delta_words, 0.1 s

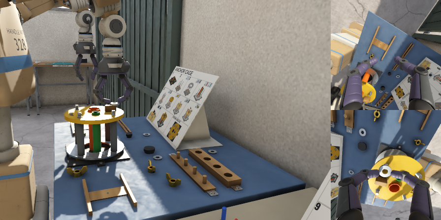R -158 189 818, 0 100 0, -80 0 -60, 23, tips 0 -22 130, 0 18 131. L -329 146 1130, 0 100 0, 61 0 79, 38, tips 0 28 146, 0 -27 146. Base. Camera 367, 1 24 97, 100 -3 0

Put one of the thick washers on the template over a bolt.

R left 1 down 1 away 2 tipaway 0 close 14t500506497i500491496 L right 0 open 1t500500500i500500500 B500500500
